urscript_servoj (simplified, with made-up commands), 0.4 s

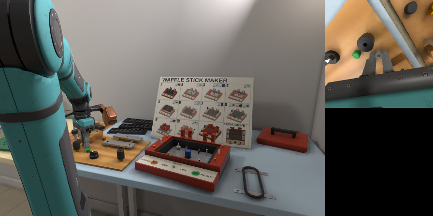R joints -22 -19 132 0 67 60, 404 141 15, 0 0 -100, 61 79 0, 16. Camera -349 -310 368, 96 14 -24, 14 -99 -2
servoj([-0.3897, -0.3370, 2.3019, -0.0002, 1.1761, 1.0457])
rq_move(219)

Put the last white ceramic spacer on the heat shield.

servoj([-0.3620, -0.3716, 2.2580, -0.0003, 1.2544, 1.0180])
rq_move(255)
